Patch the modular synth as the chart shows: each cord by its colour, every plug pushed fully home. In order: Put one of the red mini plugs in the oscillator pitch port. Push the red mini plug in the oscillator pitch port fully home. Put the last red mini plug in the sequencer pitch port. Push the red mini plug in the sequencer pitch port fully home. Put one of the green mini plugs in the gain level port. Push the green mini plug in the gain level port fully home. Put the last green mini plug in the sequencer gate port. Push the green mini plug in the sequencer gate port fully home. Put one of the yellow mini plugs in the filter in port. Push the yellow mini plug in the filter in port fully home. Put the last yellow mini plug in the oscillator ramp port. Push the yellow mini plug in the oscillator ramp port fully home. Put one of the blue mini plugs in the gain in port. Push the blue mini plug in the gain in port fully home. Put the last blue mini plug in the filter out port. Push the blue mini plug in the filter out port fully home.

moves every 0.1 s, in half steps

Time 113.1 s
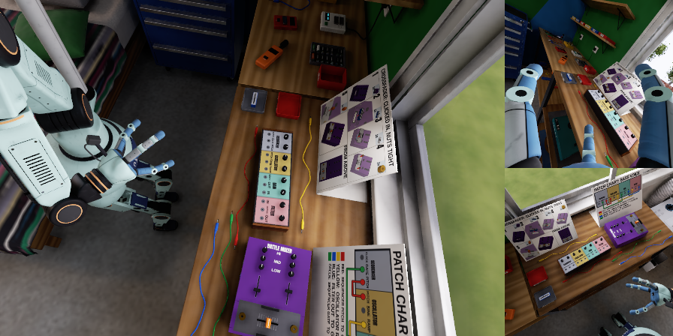C565 R445650339568507573573500432142t500418647i571541647m429541647e395572339

Rt500501500i499499500m501499500
Rt500503500i494497501m506497501
Rt500522506i486492504m514492504
Rt500533507i486492503m514492503
Rt500533505i487492502m513492502
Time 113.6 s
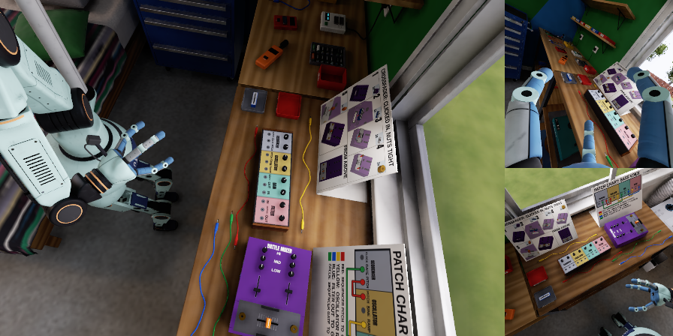C565 R445650339568507573573500432116t500438652i559534650m441534650e395572339

Rt500537498i490494500m510494500
Rt500539491i491495499m509495499
Rt500538486i492496499m508496499
Rt500535479i492496498m508496498
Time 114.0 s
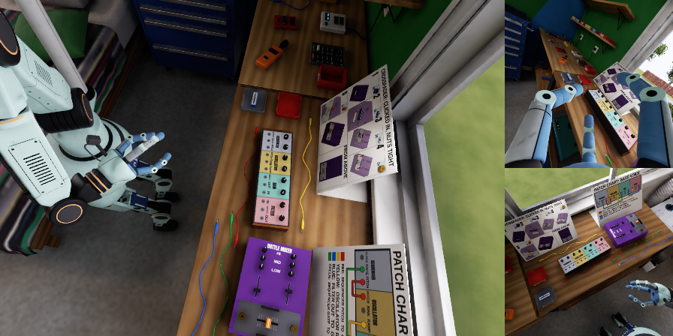C565 R445650339568507573573500432065t500487645i547527649m453527649e395572339

Rt500531475i493496498m507496498
Rt500525475i494496498m506496498
Rt500519479
Rt500513484i498499499m502499499
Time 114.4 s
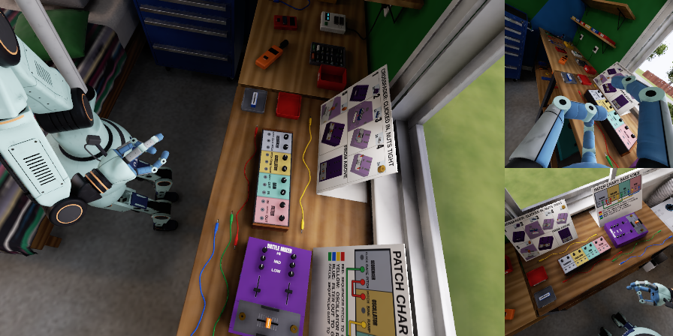C565 R445650339568507573573500432060t500522616i540523647m460523647e395572339

Rt500506487
Ri487492501m513492501
Rt500500495i490494503m510494503
Rt500499496i489494502m511494502
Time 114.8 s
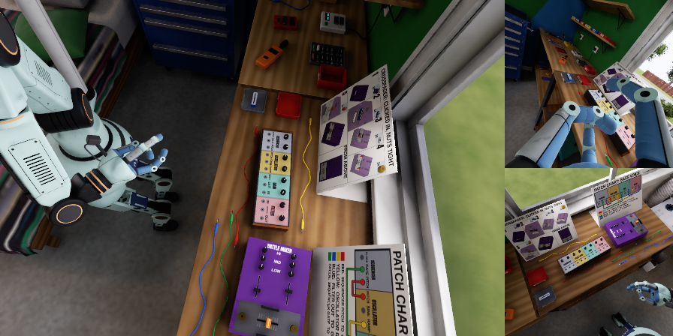C565 R445650339568507573573500432051t500528603i532518648m468518648e395572339

Ri487493500m513493500
Ri485492498m515492498
Ri487493498m513493498
hold
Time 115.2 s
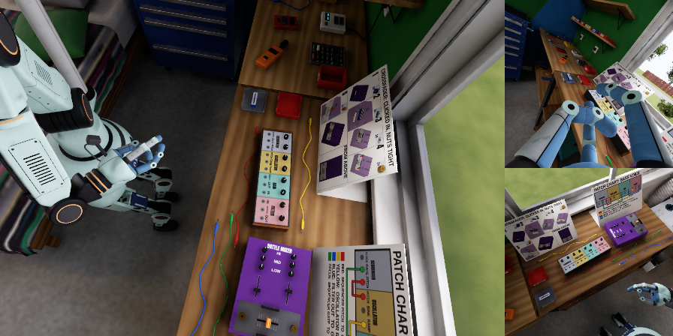C565 R445650339568507573573500432028t500528600i517510648m483510648e395572339

hold
Rt500500501
hold
Rt500501502
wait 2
R509506494484490499500t500500501
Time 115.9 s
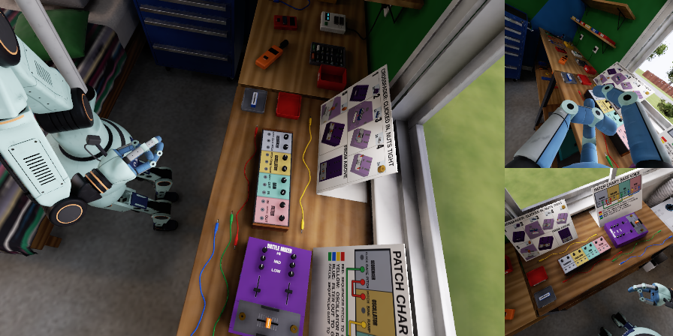C565 R445650339568507573573500432023t500528602i513508647m487508647e395572339

R523514484460472500500
R534518474443462499500
R538520472440458497500
R536522474443458496500
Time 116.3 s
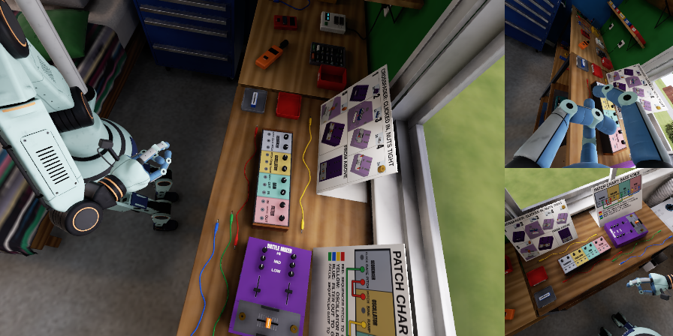C565 R450654335551531580586481452023t500528603i513508647m487508647e399572342

R538524472443458496500
R540526471441456495500
R543528471441456495500
R543528471444454494500
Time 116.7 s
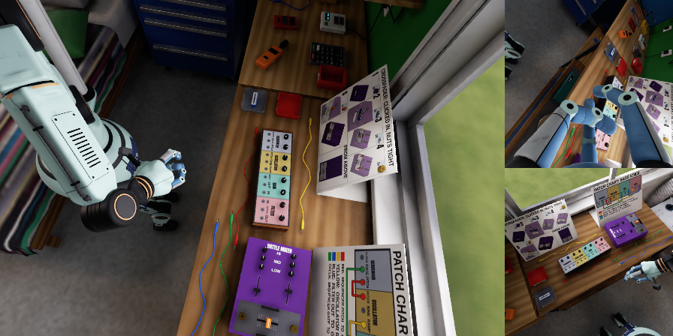C565 R459662328524567570594465502023t500528603i513508647m487508647e403572345

R544530469445454493500
R546532470447452494500
R548534471448450495500
R549538470449448493500
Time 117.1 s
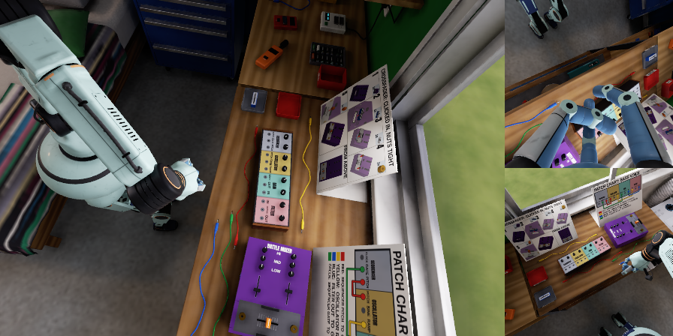C565 R468669321506590543582471549023t500528603i513508647m487508647e409574348

R548540467451448494500
R548542467453446495500
R549544470454444496500
R550546468457442496500
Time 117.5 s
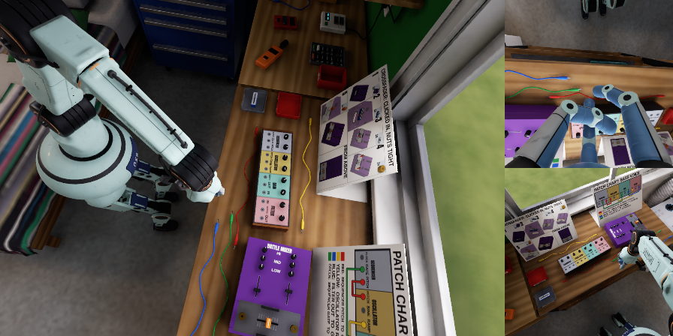C565 R479679313498599510553493585023t500528603i513508647m487508647e416577350

R548548467459440497500
R548550467460438500500
R549554465461436501500
R544556466466438501500
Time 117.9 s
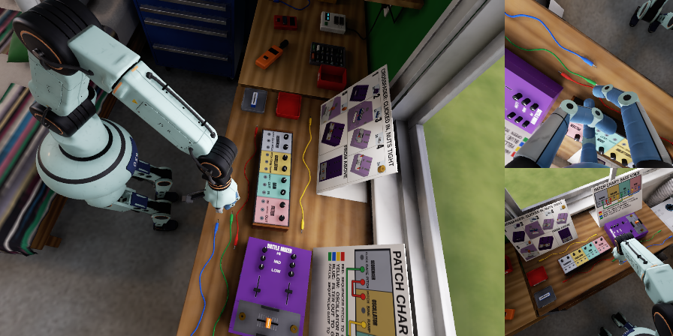C565 R489688306501599483514517598023t500528603i513508647m487508647e424581350

R536558466469440504500
R525556469479456503500
R513554473490480501500
R504538479
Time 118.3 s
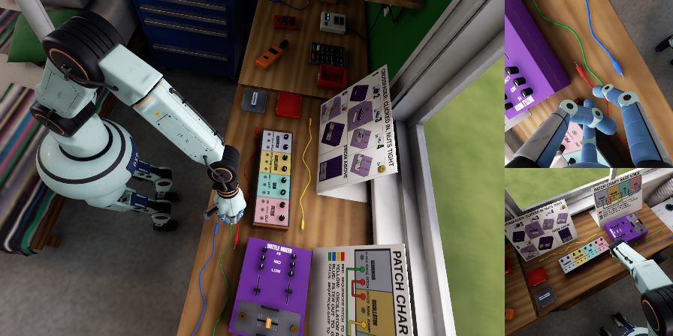C565 R497700298508594467477534591023t500528603i513508647m487508647e431587348

R499518490500500500500
R498504499500500500500
hold
hold
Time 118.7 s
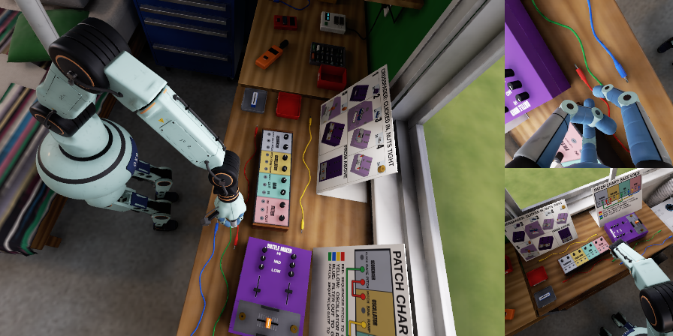C565 R497704296509594466477535591023t500528603i513508647m487508647e432589347

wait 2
R499502497
R506516487
R513530477
R515534474
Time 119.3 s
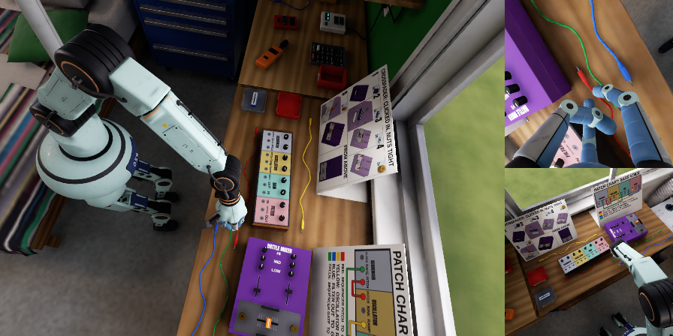C565 R499707294509594466477535591023t500528603i513508647m487508647e435591345

R512530474t500500499
R508526481
R507524486
R505522489
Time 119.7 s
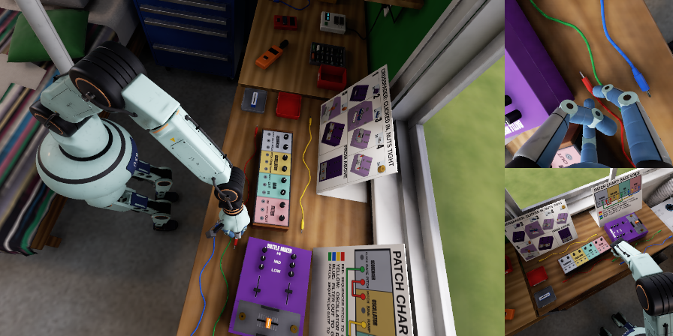C565 R501713289508594466477535591023t500528602i513508647m487508647e439596342

R504518491t500500501
R502510494
R499502497
Rt500500499m499500500
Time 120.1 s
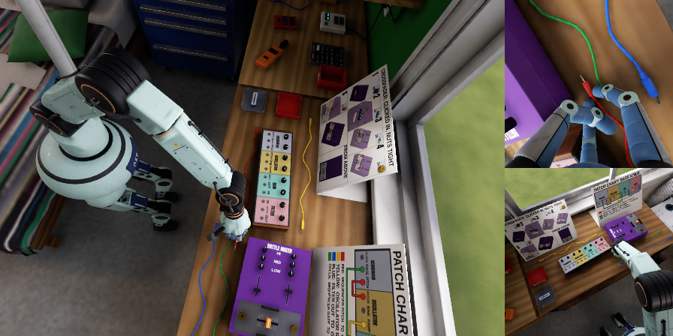C565 R501715288509594466477535591023t500528603i513508647m487508647e440598341

Ri501500500
hold
Rt500500501
Rt500500501
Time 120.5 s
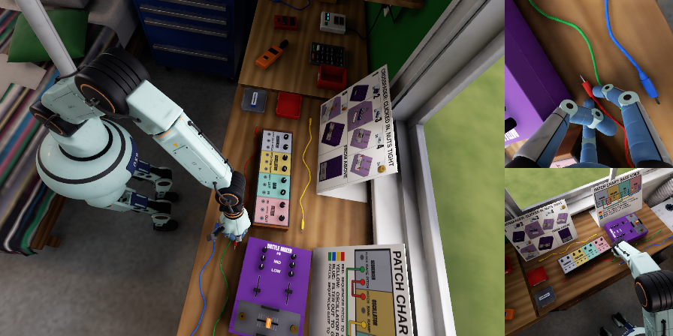C565 R501715288509594466477535591023t500528602i513508647m487508647e440598341

hold
hold
Rt500500498i495497499m505497499
hold
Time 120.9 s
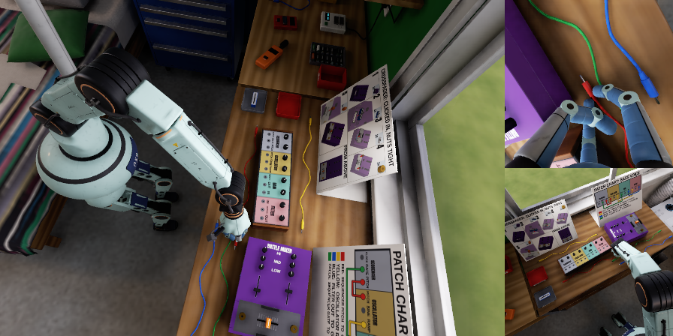C565 R501715288509594466477535591022t500528602i513507647m487507647e440598341

Rt500500499i495497499
Rt500500501i495497499m505497499
Ri494498499m505498499
Ri493498498m506498499
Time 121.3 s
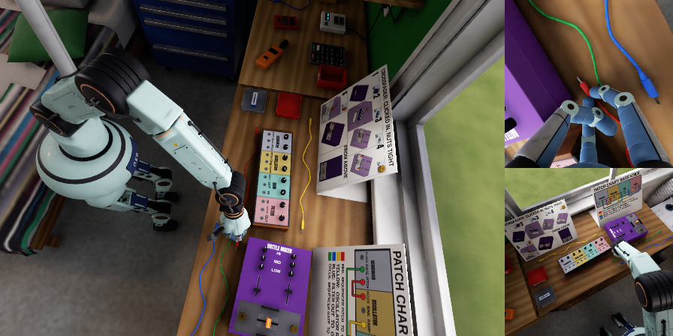C565 R501715288509594466477535591016t500528602i509504647m491504647e440598341

Rt500499499i491498496m508498497
Rt500499500i491498496m509498496
Rt500499499i490499495m510499495
hold
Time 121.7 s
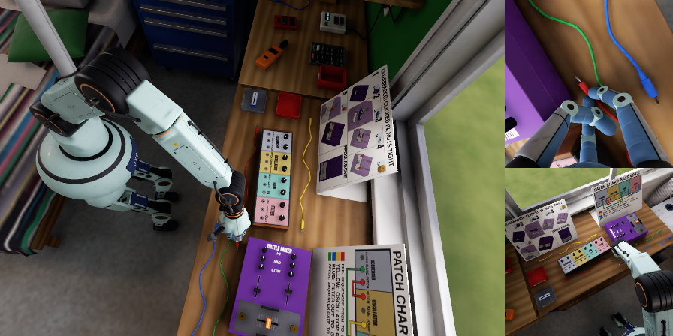C565 R501715288509594466477535591013t500527601i508503646m492503646e440598341

hold
R500494500t500500498i495498497
R499488502i492498496
R500482507t500501500i491497495
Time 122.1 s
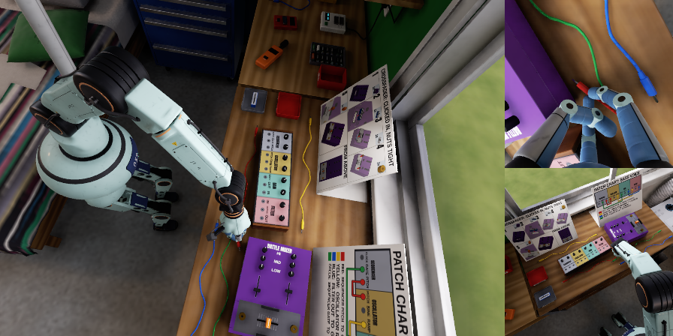C565 R501714288509594466477535591013t500527599i507503646m493504646e439597341

R501482513i491499495m507499496
R500484522i490499495m506499497
R500486529t500499499i490500495
R500488536
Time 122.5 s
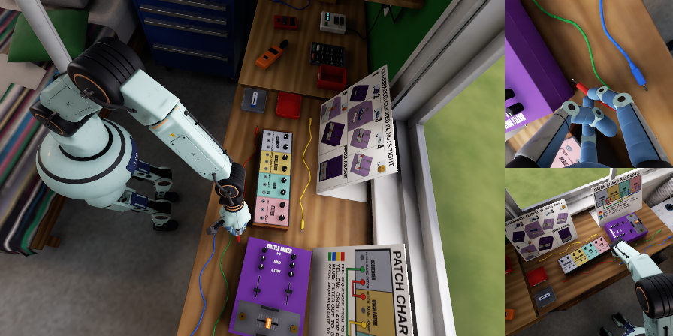C565 R501710292509594466477535591013t500528600i507503645m492504646e437594344

R499488538
R499486542
R499488545
R500486548
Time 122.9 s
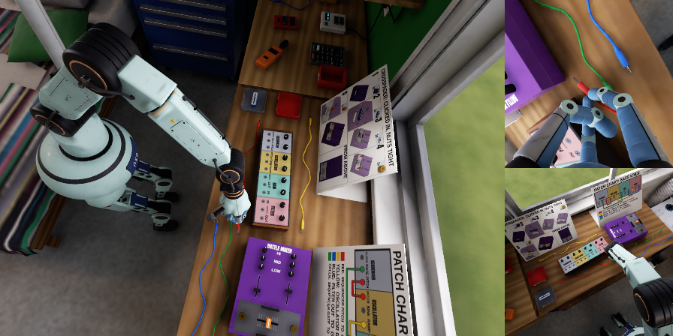C565 R501708300509594466477535591013t500527599i506504645m492504646e436591349

R500484548
R500490529
hold
R500502500
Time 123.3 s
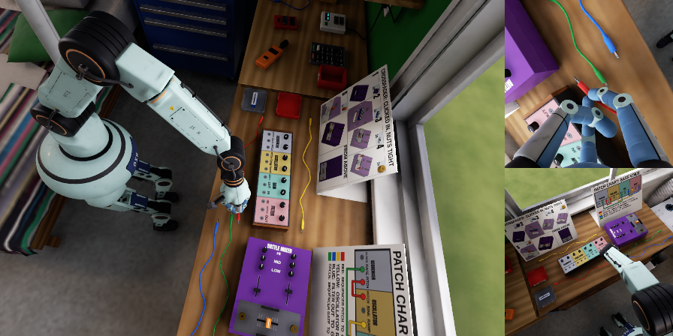C565 R501705308509594466477535591012t500527599i506504645m492503646e434589352

hold
hold
R502488526509520475500
R506476552520542451500
